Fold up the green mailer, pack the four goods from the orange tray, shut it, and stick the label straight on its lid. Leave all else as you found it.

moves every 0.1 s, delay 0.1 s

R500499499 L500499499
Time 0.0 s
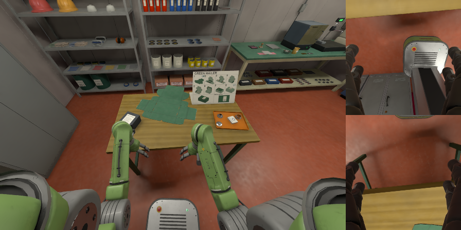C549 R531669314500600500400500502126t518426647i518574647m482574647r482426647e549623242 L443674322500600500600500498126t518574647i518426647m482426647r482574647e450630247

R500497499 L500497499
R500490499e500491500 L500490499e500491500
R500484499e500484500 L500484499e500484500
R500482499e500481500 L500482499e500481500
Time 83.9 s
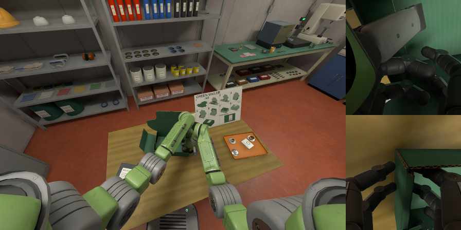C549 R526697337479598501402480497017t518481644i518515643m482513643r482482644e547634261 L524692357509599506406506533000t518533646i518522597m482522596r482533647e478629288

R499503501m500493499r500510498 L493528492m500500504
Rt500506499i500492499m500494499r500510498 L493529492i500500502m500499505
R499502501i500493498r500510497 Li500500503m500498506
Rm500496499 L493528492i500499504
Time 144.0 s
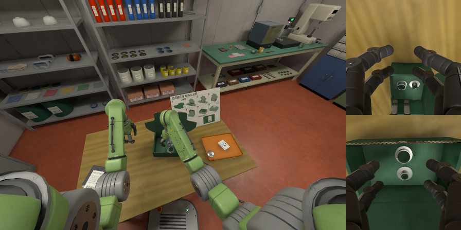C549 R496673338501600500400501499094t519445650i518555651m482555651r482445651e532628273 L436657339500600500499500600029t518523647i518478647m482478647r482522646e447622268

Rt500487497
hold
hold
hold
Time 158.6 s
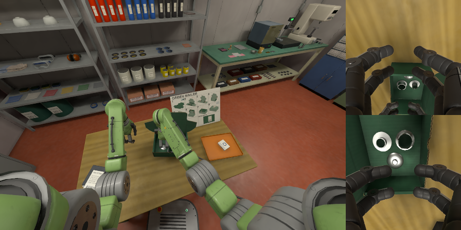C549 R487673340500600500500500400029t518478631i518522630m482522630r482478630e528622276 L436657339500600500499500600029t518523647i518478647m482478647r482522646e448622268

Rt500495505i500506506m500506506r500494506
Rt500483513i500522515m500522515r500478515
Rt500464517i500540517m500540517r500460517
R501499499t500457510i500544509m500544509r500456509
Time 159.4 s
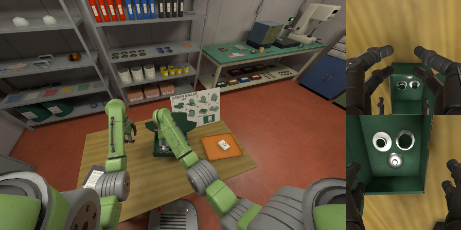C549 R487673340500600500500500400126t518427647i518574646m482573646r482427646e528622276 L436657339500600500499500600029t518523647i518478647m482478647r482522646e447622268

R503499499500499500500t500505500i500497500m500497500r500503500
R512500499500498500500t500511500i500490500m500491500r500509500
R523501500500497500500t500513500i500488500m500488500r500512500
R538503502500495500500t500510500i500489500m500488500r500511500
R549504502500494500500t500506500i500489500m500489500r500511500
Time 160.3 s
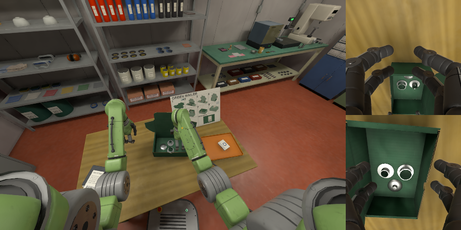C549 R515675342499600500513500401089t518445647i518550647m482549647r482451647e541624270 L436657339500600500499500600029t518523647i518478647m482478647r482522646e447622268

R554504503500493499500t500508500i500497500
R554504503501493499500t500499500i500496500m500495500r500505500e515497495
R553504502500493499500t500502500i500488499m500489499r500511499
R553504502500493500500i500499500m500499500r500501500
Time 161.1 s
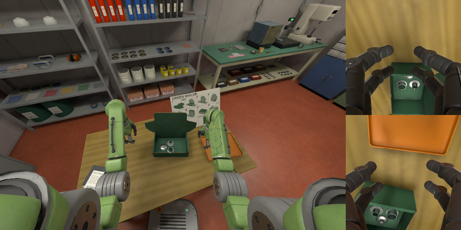C549 R560679345499600500533500406073t518454647i518543647m482543646r482457646e553623269 L436657339499600500499500600029t518523647i518478647m482478647r482522646e447622268

R553504502500493499500
R553503503500493499500
R553503503501493499500
R551503502501493499500
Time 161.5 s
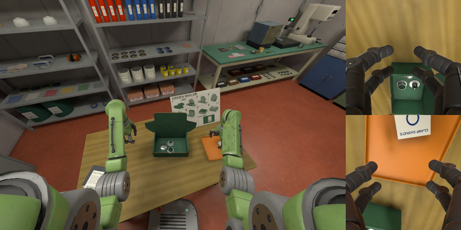C549 R582681347499600500543500410075t518454647i518545647m482545646r482455647e561622274 L436657339500600500499500600029t518523647i518478647m482478647r482522646e447622268

R542502501500494499500
R531501501500496499500
R516500500
hold
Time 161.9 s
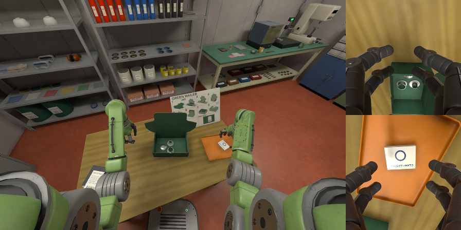C549 R598682347500600500549500413075t518454647i518545647m482545646r482455647e566620277 L436657339499600500499500600029t518523647i518478647m482478647r482522646e447622268

R499499499
hold
hold
hold
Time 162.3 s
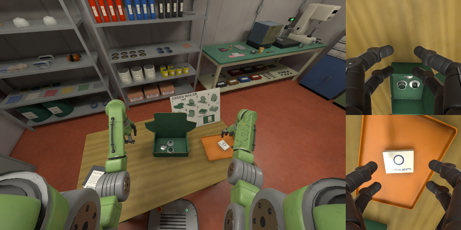C549 R598682348500600500549500413075t518454647i518545647m482545646r482455647e566620277 L436657339499600500499500600029t518523647i518478647m482478647r482522646e447622268

R498506500500499500500t500495500i500506500m500506500r500494500e500508501
R497513501t500493500i500508500m500508500r500492500e500511502
R495522502e499510502
R494526503
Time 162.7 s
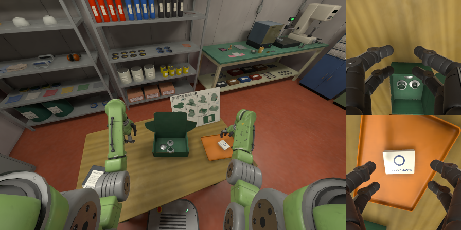C549 R598684348500600500550500414086t518449647i518551647m482551647r482449647e566622278 L436656339499600500499500600029t518523647i518478647m482478647r482522646e447621268

R494530502
R495527502501499500500
R497522501
R498516499
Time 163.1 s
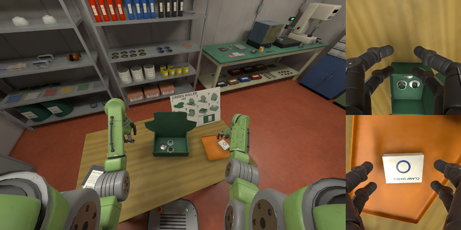C549 R595696349500600500551500414089t518448647i518553647m482553647r482447647e565625279 L436655339499600500499500600029t518523647i518478647m482478647r482522646e447621268

R500510499
R500507499
hold
R499501499
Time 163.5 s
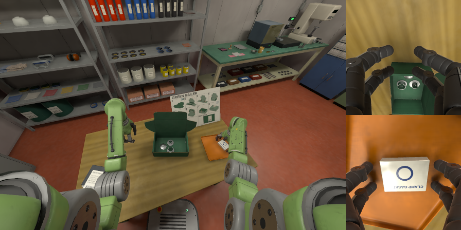C549 R595701349500600500551500414089t518448647i518553647m482553647r482447647e566626279 L436655339499600500499500600029t518523647i518478647m482478647r482522646e447621268

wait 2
Rt500505500i500497500m500497500r500503500
Rt500507500i500495500m500495500r500505500
Ri500495500m500495500r500505500
Rt500502500i500495500m500495500r500505500
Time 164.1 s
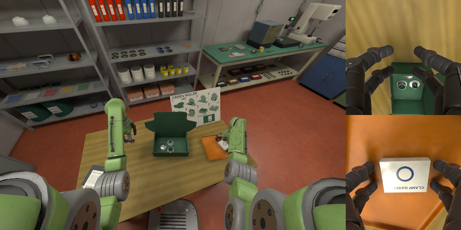C549 R595701349500600500551500414081t518453647i518550647m482550646r482450646e565626279 L436655339499600500499500600029t518523647i518478647m482478647r482522646e447621268

Ri500495500m500495500r500505500
Ri500495500m500495500r500505500
Rt500501500i500495500m500495500r500505500
Rt500503500i500495500m500495500r500505500
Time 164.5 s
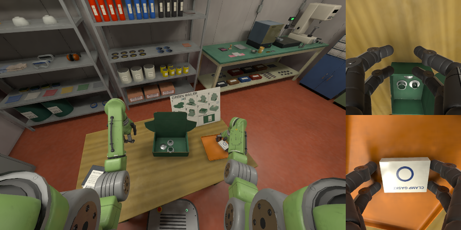C549 R595701349500600500551500414075t518454647i518544647m482544646r482456646e565626279 L436655339499600500499500600029t518523647i518478647m482478647r482522646e447621268

Ri500495500m500495500r500505500
Rt500504500i500495500m500495500r500501500
Rt500504500i500499500m500500501
Rt500505500i500501500m500501500
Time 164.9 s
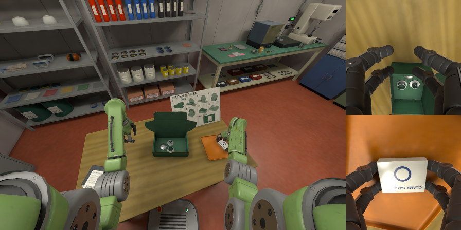C549 R595701349500600500551500414068t518457647i518541647m482541647r482457647e565626279 L436655339499600500499500600029t518523647i518478647m482478647r482522646e447621268

Rt500503500i500495500m500495500r500506500
Rt500505499i500488498m500488498r500511499
Rt500508499i500482498m500482498r500515499
Ri500484498m500484498
Rt500509499i500486498m500486498r500515498
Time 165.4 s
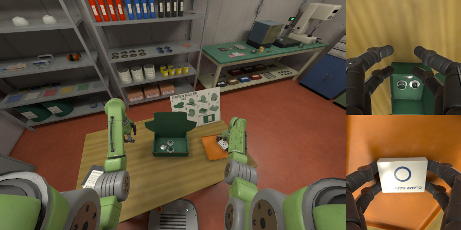C549 R595701349500600500551500414064t518458647i518539646m482539646r482459647e565626279 L436655339499600500499500600029t518523647i518478647m482478647r482522646e447621268

Rm500487498
hold
R500499499
R500495499
R500488499
R500473499
R498460499
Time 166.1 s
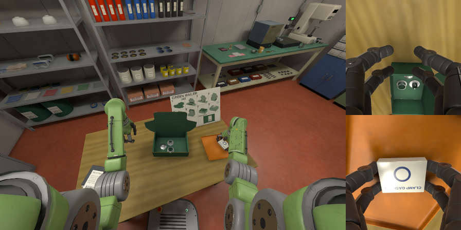C549 R595698349500600500551500414064t518458647i518539646m482539646r482459647e565625278 L436655339499600500499500600029t518523647i518478647m482478647r482522646e447621268

R489454498500502500500
R477457496499504500500
R463468494499507500500
R451479494499509501500
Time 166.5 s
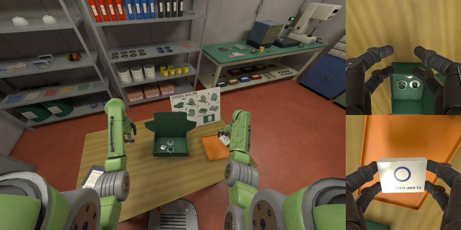C549 R589680349501600501548500412064t518458647i518539646m482539646r482459647e561621275 L436655339499600500499500600029t518523647i518478647m482478647r482522646e447621268

R446487493499510501500
R445489493500510501500
R445490493500510500500
R446491494500510500500
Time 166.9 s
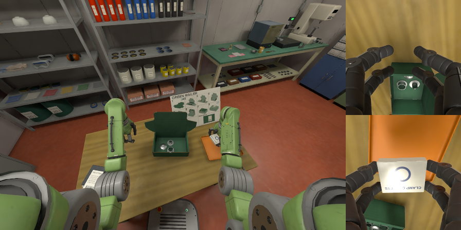C549 R567675346500600501535501406064t518458647i518539646m482539646r482459647e554622270 L436656339499600500499500600029t518523647i518478647m482478647r482522646e447621268

R446492496499510501500
R445494497499510501500
R445496499500510501500
R445498500500510501500
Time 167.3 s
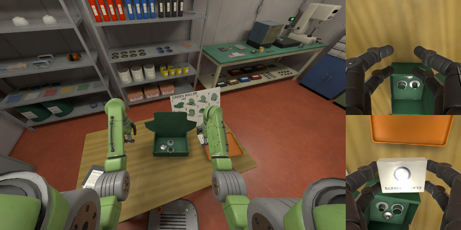C549 R545672345501600500521500402064t518458647i518539646m482539646r482459647e547623269 L436656339499600500499500600029t518523647i518478647m482478647r482522646e447621268

R445498502500510501500
R447501502500510501500
R451509502500509501500
R459519501500508501500e486505508
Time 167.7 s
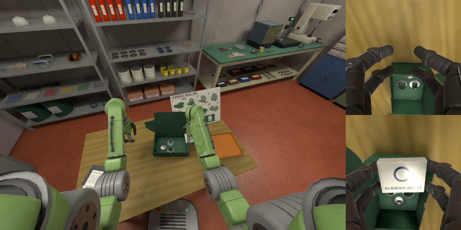C549 R522672346501600500506500400064t518458647i518539646m482539646r482459647e540624273 L436656339499600500499500600029t518523647i518478647m482478647r482522646e447621268

R475531501
R491541500501502501500
R500545499
R502544499
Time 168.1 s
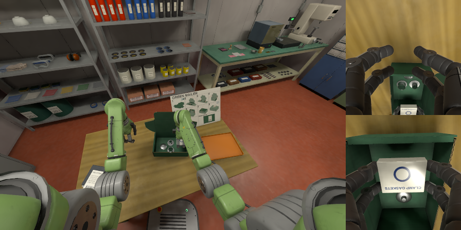C549 R513686346501600500500500400064t518458647i518539646m482539646r482459647e538629274 L437656339500600500499500600029t518523647i518478647m482478647r482522646e448621268

R502534499
R502523499
R502513499
R501509499
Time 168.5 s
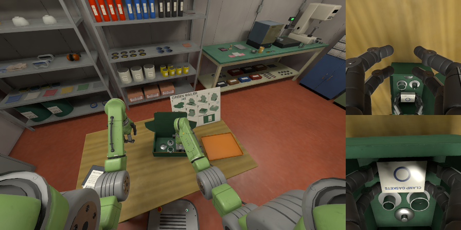C549 R513699346500600500500500400064t518458647i518539646m482539646r482459647e538633273 L436656339499600500499500600029t518523647i518478647m482478647r482522646e447621268

R501504499
hold
hold
hold
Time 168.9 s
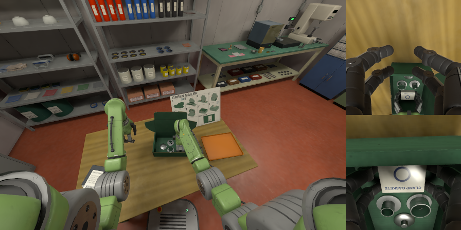C549 R513701346500600500500500400064t518458647i518539646m482539646r482459647e538633273 L436656339500600500499500600029t518523647i518478647m482478647r482522646e447621268

hold
Rt500507499i500490499m500490499r500511499
Rt500502500i500497500m500497500r500504500
Rt500499500i500501500m500501500r500499500
Rt500499500i500501500m500501500r500499500
Rt500498500i500501500m500501500r500498500
Rt500498500i500502500m500502500r500498500
Rt500494500i500507500m500507500r500495500
Rt500494500i500509500m500508500r500494500
Rt500496500i500507500
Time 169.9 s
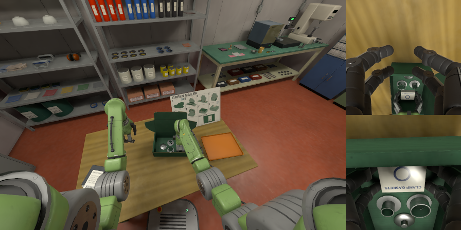C549 R513701346500600500500500400076t518453647i518544647m482545647r482454647e538633273 L436656339500600500499500600029t518523647i518478647m482478647r482522646e447621268

Rr500498500
hold
hold
R500497499
R500488499
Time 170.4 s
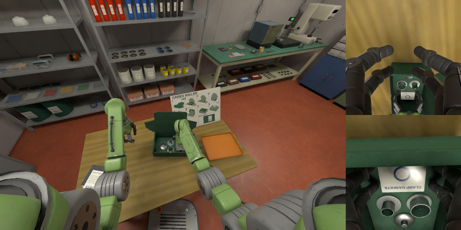C549 R513701346500600500500500400083t518450647i518549647m482549647r482451647e538633273 L436656339500600500499500600029t518523647i518478647m482478647r482522646e447621268

R500476499
R501460499
R501452499
R500465500
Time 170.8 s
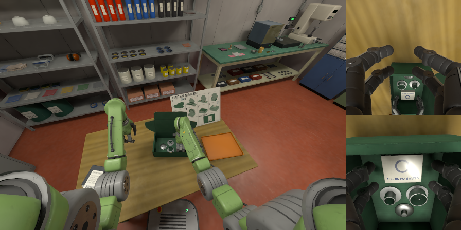C549 R513689346500600501500501400083t518450647i518549647m482549647r482451647e539629273 L436656339500600500499500600029t518523647i518478647m482478647r482522646e447621268

hold
hold
R501500499
R502496499t500504500i500497500m500497500r500503500 L501499500
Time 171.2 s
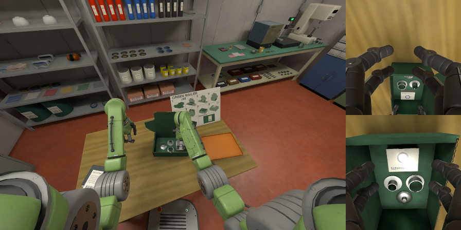C549 R513683347500600500500500400083t518450647i518549647m482549647r482451647e538628274 L436656339500600500499500600029t518523647i518478647m482478647r482522646e447621268

R505477501499500500500t500510500i500491500m500492500r500508500 L506497502
R510457504t500513500i500488500m500488500r500512500e500492506 L511495506e502490506
R520448507499500499500t500509500i500488500m500488500r500512500e501496508 L518493511e504484510
R528451510498500499500t500508500i500488500m500488500r500512500e502498511 L522491515499500500500e505482513
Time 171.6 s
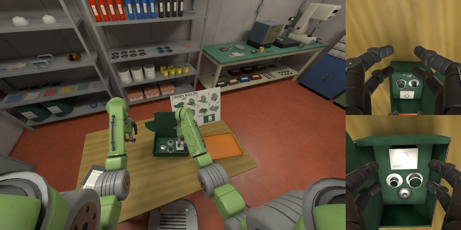C549 R516672348500600500500500400063t518461647i518540647m482541647r482459647e539626276 L439654341499600499499501600029t518523647i518478647m482478647r482522646e448617270

R534455514497500500500t500510500i500488500m500488500r500512500e503497515 L525490517e506483516
R535458517t500512500i500488500m500488500r500512500 L525491517
R532463525497500500500t500502500i500498500m500498500r500502500 L525491517500500499500
R526471532t500511497i500485496m500484496r500516496 L524491517
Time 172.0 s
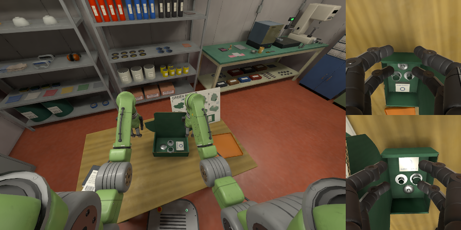C549 R529655354500600498500498400038t518473647i518527647m482527647r482473647e542616285 L449652348499600498499502600029t518523647i518478647m482478647r482522646e451612276

R515482533t500523492i500468487m500468487r500532487 L521491521500500499500
R505492528500500499500t500534484i500455475m500455475r500545475 L517493524
R500499516t500526488i500466481m500467481r500533481 L510495526500500500500
R499499505t500485506i500521509m500518507r500482507 L505497527
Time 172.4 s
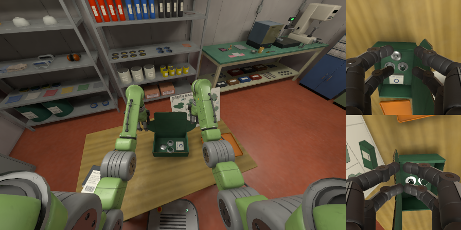C549 R534648367500600495500495400000t518492640i518502637m482505639r482495639e543610296 L457649358500600497500503600029t518523647i518478647m482478647r482522646e453608286

Rm500519508r500481508 L502498522
Ri500521508 L501498515
L500498507
hold
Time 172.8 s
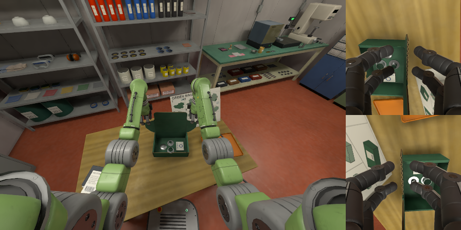C549 R534648367501600496500496400028t518478646i518521646m482522646r482478646e543610296 L458649366500600497500503600029t518523647i518478647m482478647r482522646e454606293

Rm500501500r500499500
hold
Rt500501500i500499500m500499500r500501500
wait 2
L500499498
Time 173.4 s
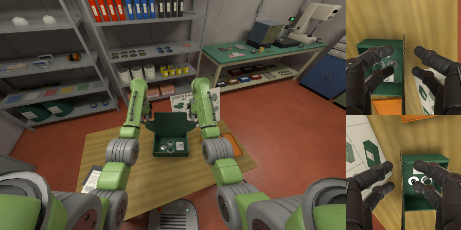C549 R534648367501600496500496400028t518478646i518522646m482523647r482477647e543610296 L458648367500600498500502600029t518523647i518478647m482478647r482522646e454606293

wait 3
R500502499 L500502499499500500500
R500506500 L499506499
R500510500500500501500e500503501 L499510499499500500500e499500502
R500513499e501504501 L500513499
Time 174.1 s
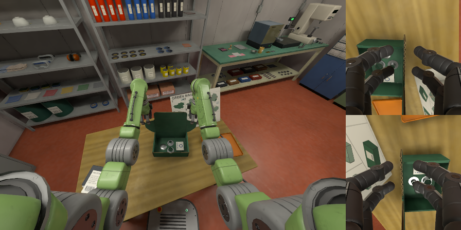C549 R534650367500600496500496400028t518478646i518522646m482523647r482477647e543611296 L458650367500600496500504600029t518523647i518478647m482478647r482522646e454606294

R500515498e500505499 L500515499
R500516497 L500516498
R500512498 L500511498
R500510498 L500510497
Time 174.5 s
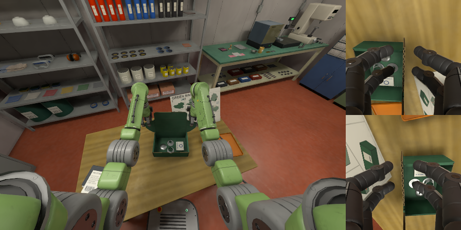C549 R534656367500600496500496400028t518478646i518522646m482523647r482477647e543614295 L458656367500600496500504600029t518523647i518478647m482478647r482522646e454610293

L500505498500500500500
L500501499
hold
hold
